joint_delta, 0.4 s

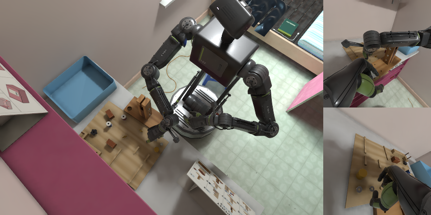R joints 70 5 -89 74 34 -87 95, 563 14 43, 0 0 -100, 92 -39 0, 16, tips 17 25 106, 17 69 107, 6 43 74, -10 40 66, -22 39 60. L joints 15 48 -24 136 65 -60 52, 349 75 162, -21 -68 -71, -96 29 1, 15, tips 15 -25 124, 15 -68 125, 7 -43 74, -10 -40 66, -21 -39 59. Torso joints 404. Base. Camera 738 213 1261, -27 -24 -93, -68 74 1

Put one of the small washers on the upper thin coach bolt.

R482498493489485515506499t500500500i500500500m500500500r500500500l500500500 L500500500500500500500499t500500500i500500500m500500500r500500500l500500499 B500500500
